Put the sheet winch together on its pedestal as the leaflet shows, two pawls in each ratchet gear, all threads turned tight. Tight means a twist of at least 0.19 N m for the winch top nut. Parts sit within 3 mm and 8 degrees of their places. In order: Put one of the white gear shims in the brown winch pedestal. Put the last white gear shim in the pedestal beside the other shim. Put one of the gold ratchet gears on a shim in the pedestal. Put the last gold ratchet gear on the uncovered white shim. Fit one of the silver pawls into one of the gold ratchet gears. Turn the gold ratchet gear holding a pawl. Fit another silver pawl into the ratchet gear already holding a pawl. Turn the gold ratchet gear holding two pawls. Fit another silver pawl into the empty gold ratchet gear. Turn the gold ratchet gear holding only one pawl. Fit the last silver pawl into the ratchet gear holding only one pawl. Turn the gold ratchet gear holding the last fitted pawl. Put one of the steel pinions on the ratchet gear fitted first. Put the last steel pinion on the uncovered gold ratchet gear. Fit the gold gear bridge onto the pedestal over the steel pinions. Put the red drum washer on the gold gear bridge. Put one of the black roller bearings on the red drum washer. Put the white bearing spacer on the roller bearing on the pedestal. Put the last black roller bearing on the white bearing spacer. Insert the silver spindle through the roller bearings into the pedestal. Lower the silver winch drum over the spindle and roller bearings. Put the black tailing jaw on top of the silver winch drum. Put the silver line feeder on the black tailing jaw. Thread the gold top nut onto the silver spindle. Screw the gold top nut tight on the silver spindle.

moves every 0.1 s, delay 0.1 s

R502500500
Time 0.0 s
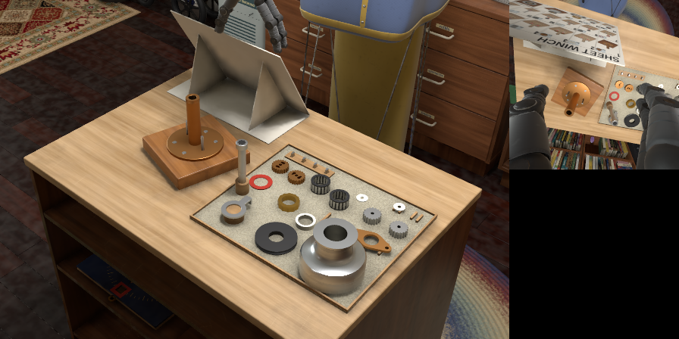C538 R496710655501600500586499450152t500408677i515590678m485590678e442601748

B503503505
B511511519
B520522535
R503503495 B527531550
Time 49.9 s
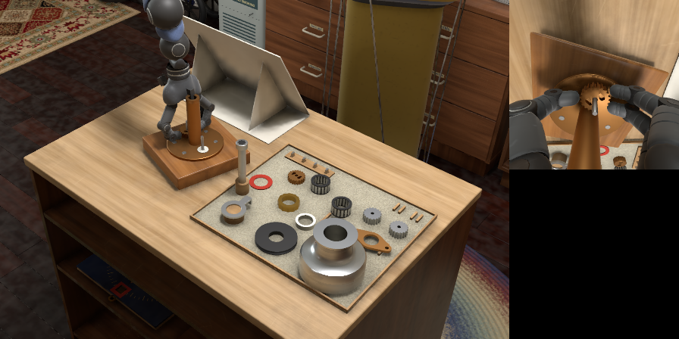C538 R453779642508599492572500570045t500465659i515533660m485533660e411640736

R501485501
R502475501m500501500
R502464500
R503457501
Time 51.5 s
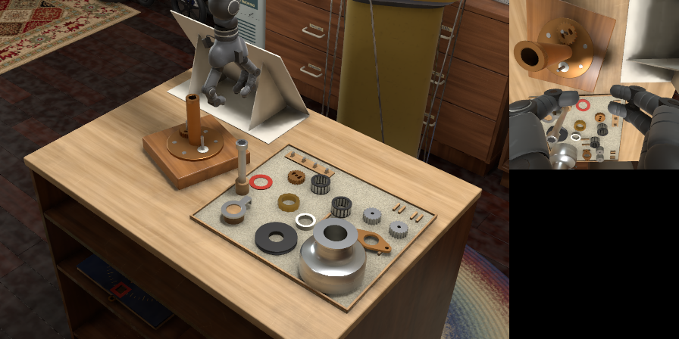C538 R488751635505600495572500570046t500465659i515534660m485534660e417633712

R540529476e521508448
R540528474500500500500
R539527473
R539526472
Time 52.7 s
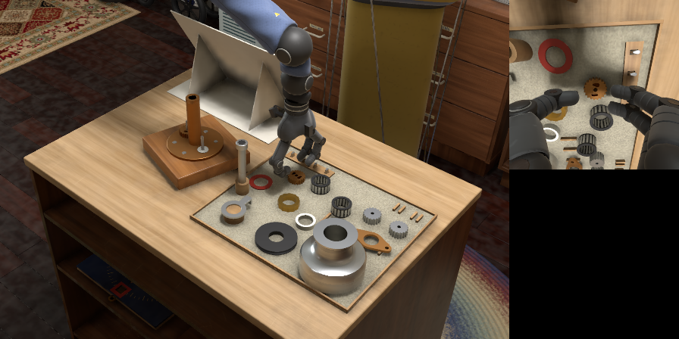C538 R527782606504600497572499570046t500465659i515534660m485534660e445648664

R501500500
hold
hold
hold
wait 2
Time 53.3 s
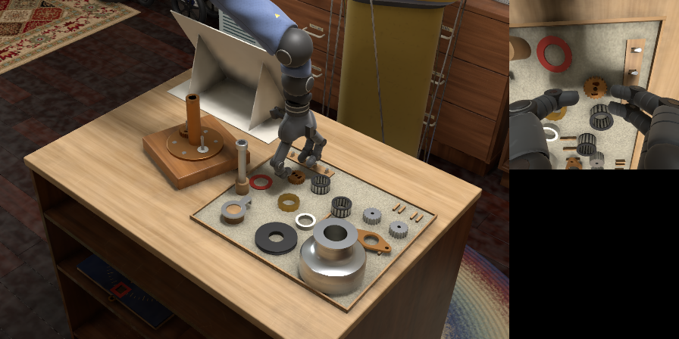C538 R527782606504600496572500570046t500465659i515534660m485534660e445648664

hold
R501506501
R501513501
R501518502
R501519502
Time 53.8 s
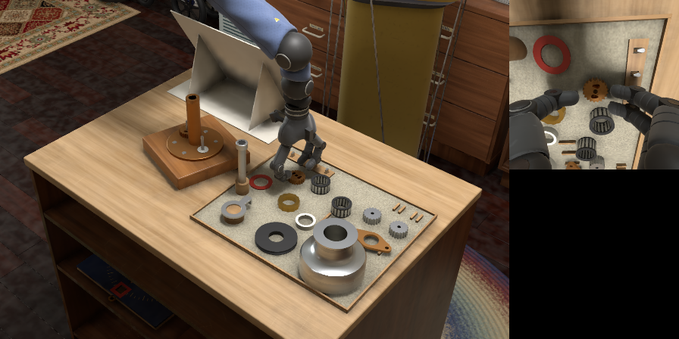C538 R527786606504600497572500570046t500465659i515534660m485534660e446651664

R501514501
R501508501e501501499
hold
hold
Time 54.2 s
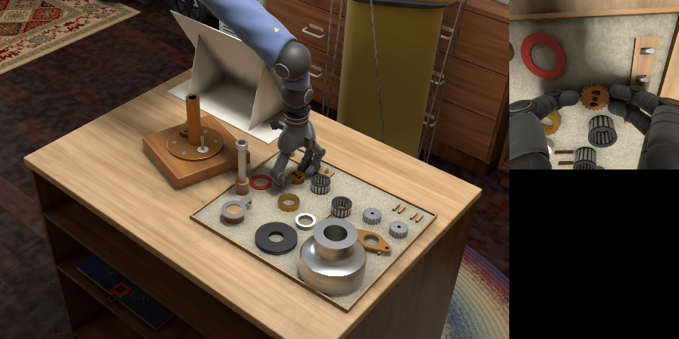C538 R527790606504600497572500570046t500465659i515534660m485534660e447652663

hold
R501501500t500507500i500492500m500492500
Rt500510500i500488500m500488500
Rt500508500i500492500m500493500
Rt500502499i500501500m500501499
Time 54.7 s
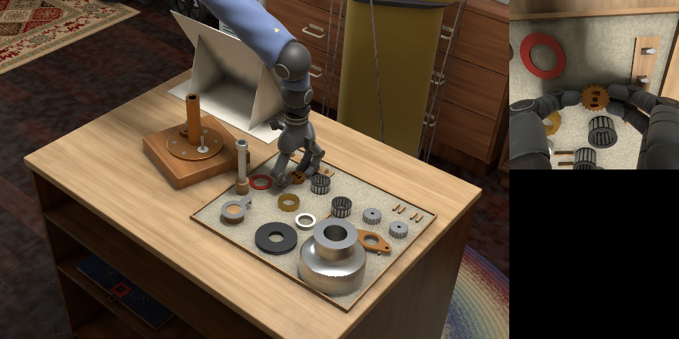C538 R527790606504600496572500570037t500469660i515529661m485528661e447652663

Rt500505497i500499498m500499498
Rt500507496i500497497m500496497
R501501501
Rt500507497i500494498m500494498
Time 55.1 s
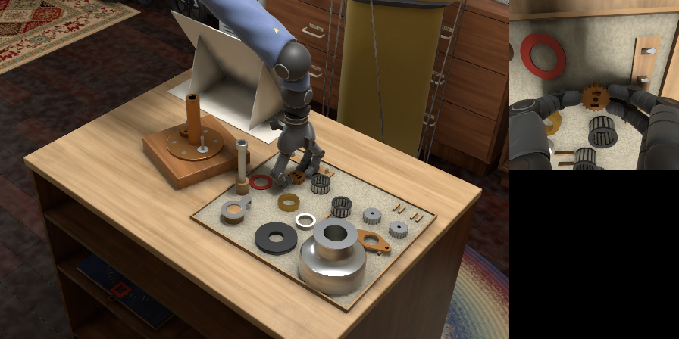C538 R527791606504600496572500570037t500470658i515530659m485530660e447652663

hold
Rm500494498
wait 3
R501499501
R501496502500501500500
R500492503500505500500
R499490506500511500500
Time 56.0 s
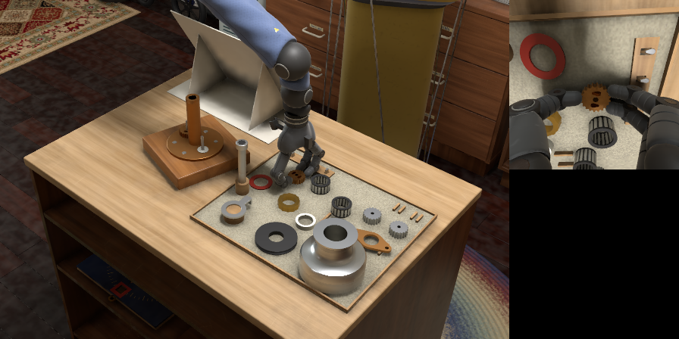C538 R527790607504600496573499569037t500470658i515530659m485530660e446652664

R498489510500519501500
R497489513500527501500
R495489514500531500500e490500512
R493490515500533500500e488499514
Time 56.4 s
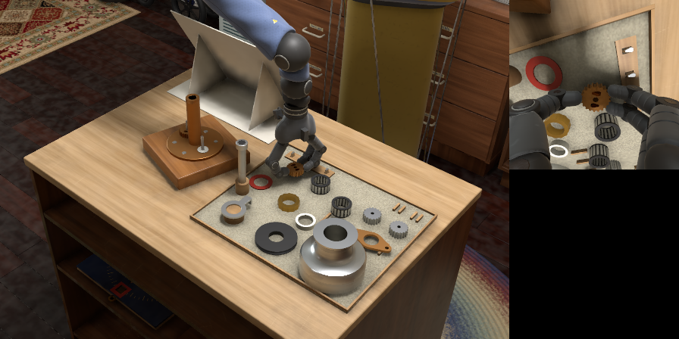C538 R525785611502600495591500542037t500470658i515530659m485530660e442652668

R491491514500534500500e490500513
R489491513500534501500e489498513
R488491512500533501500e489500514
R486490512500533500500e489500516
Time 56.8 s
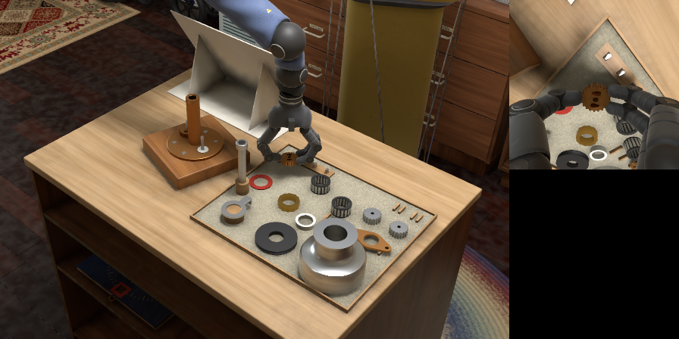C538 R521781616500600494600500493037t500470658i515530659m485530660e438652674

R485491511500534500500e488498516
R483491510500534500500e490498515
R481491509500533500500e489495516
R479491508500533501500
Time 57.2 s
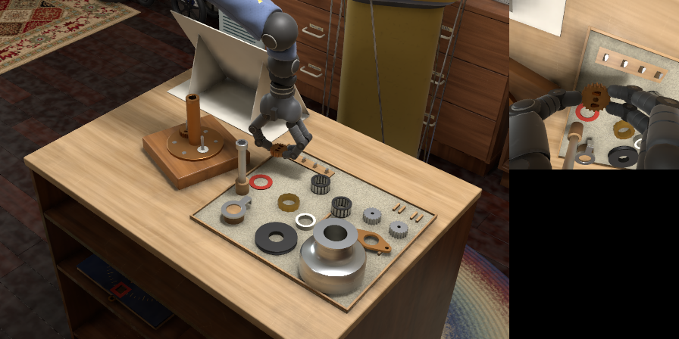C538 R513777621498600495584499445037t500470658i515530659m485530660e433651681

R477491507500534501500
R476491507500534500500
R474490506500533500500
R472490505500533500500e490486517
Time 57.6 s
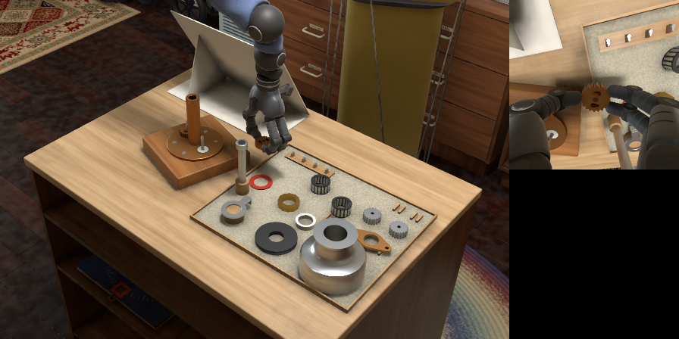C538 R502773624496600497547499412037t500470658i515530659m485530660e427650690

R470491504500533501500e490478515
R468490503500534501500e490485518
R467491502501534500500e489492521
R465491502500533500500
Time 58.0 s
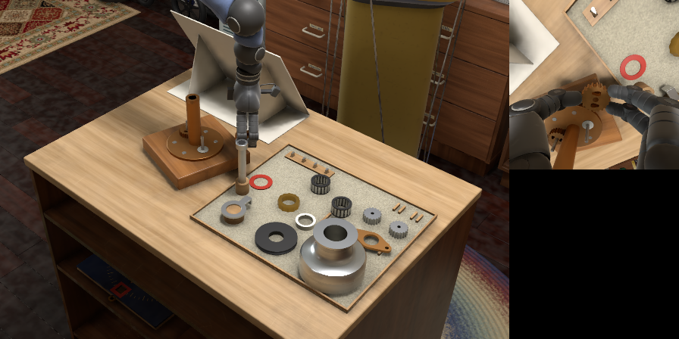C538 R489769625495600500498500400037t500470658i515530659m485530660e423643697

R463491502500533501500
R462490500500533501500
R466493499500529501500
R471497499500524501500e494499515
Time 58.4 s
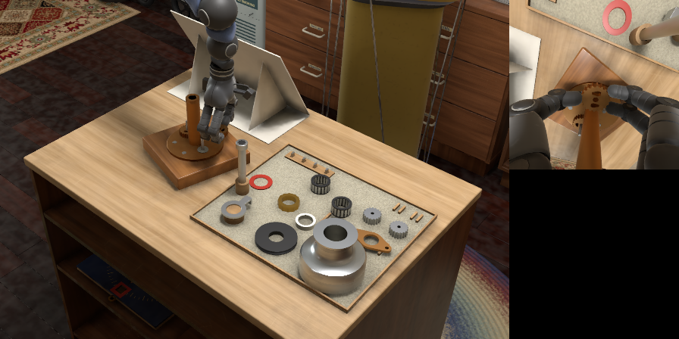C538 R472766625496600503451500413037t500470658i515530659m485530660e419643706

R480501500500517501500e496498510
R490503501500509501500
R497502500
hold
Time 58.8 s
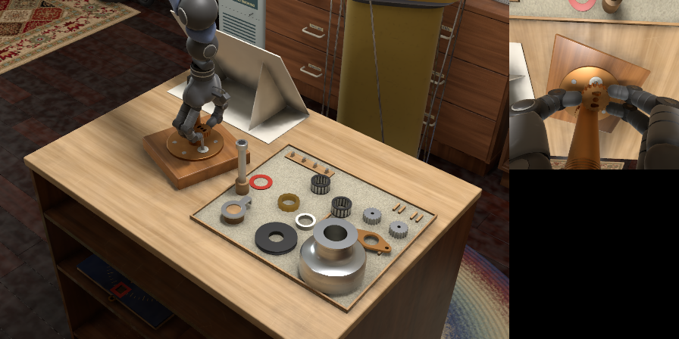C538 R465766625496600504433500426037t500470658i515530659m485530660e418643708

hold
hold
hold
hold
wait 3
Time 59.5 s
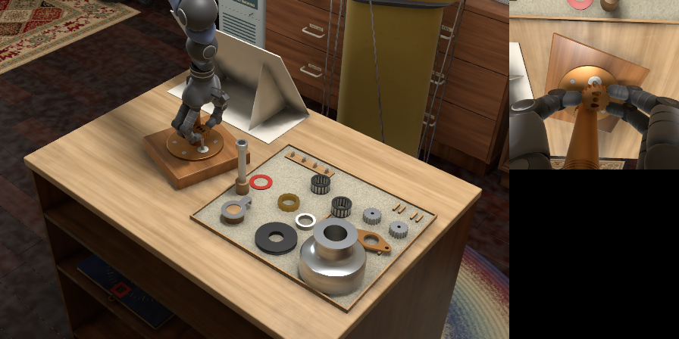C538 R465766625496600504434500425037t500470658i515530659m485530660e418643708

R502501501
R502503501
R502503500
R502503500
R502503501
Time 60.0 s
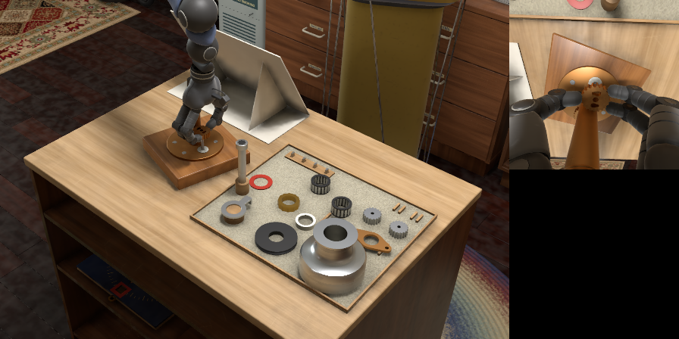C538 R465767625496600504434500425037t500470658i515530659m485530660e419644708

R502503501
hold
R501502501
R501502501
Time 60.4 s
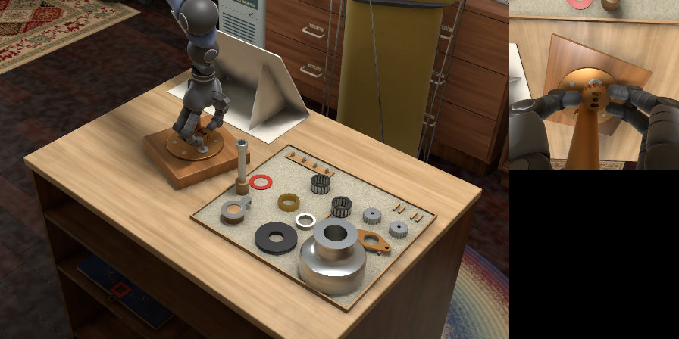C538 R465769625496600504434500425037t500470658i515530659m485530660e419644707

R501502501
hold
hold
hold
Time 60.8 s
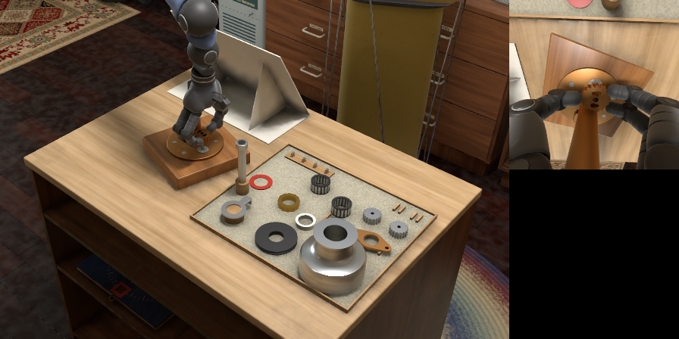C538 R465770625496600504434500425037t500470658i515530659m485530660e419645707

R501507501501500501500
R502516500502500502500
R502521500502500503500
R502520500502500503500
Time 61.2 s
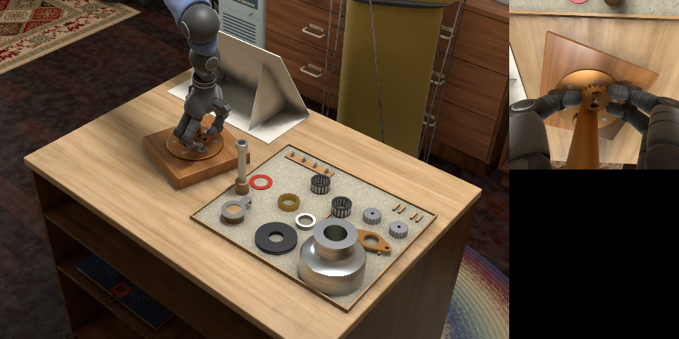C538 R465775624493600506434500425036t500471658i515530659m485530660e421647703

R501514501
R501506501e502500496
R501501501500500501500
hold
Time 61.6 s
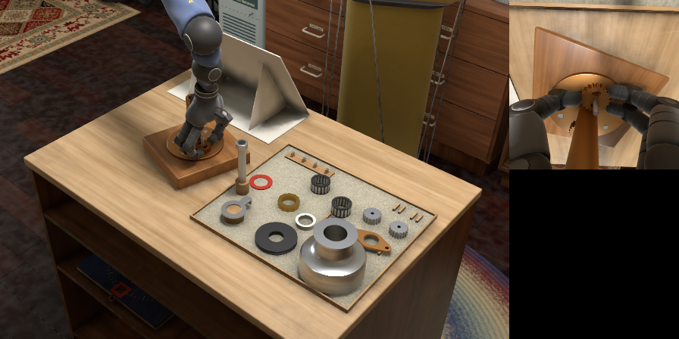C538 R465779625492599508433500425036t500471658i515530659m485530660e422648701

hold
hold
R501501501t500503499i500497499m500497499
Rt500501500i500499500m500499500
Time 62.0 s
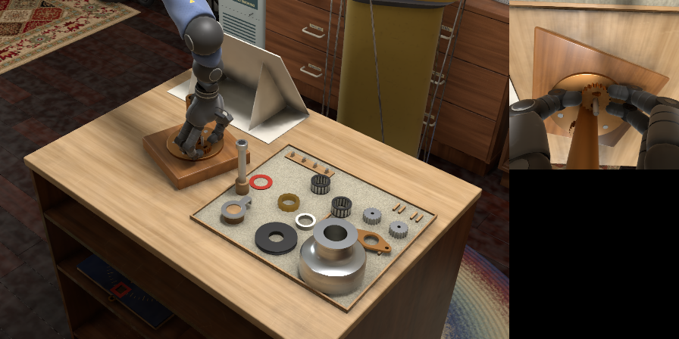C538 R465779625491599508433500425037t500470658i515530659m485530660e422648700

Rt500499500i500501500m500501500
Rt500497500i500503500m500503500
hold
hold
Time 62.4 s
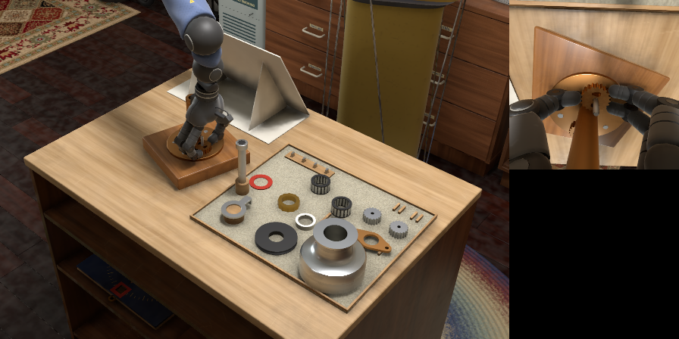C538 R465779625491599508433500425042t500467658i515532659m485532660e422648700

hold
Ri500502501
R501499501
R501498500
R501493500
R502487500t500499500i500499500
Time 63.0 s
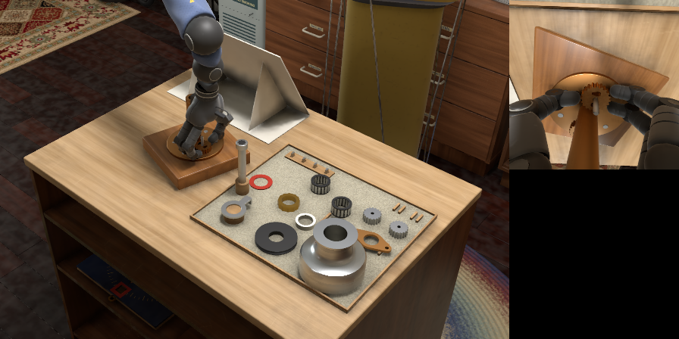C538 R465778625491599508434500425044t500467658i515534660m485533660e422648701

R502481501
R501478502
R501480501i500500501e498490503
R501485500e499486501
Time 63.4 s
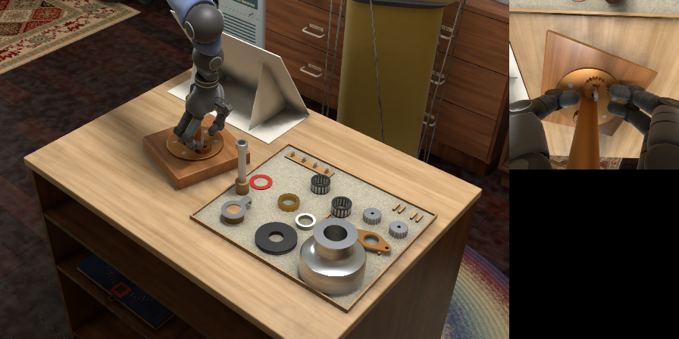C538 R465770625491599507434500425044t500466658i515533660m485533660e421644702

R500492501e500490499
R501496500e500495501
Ri500500499
R501500501
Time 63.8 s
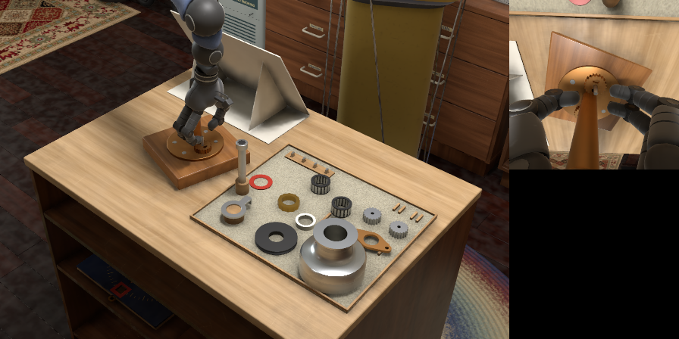C538 R465767624491599507434500425044t500466658i515533661m485533660e421641702

hold
hold
hold
R501499500
hold
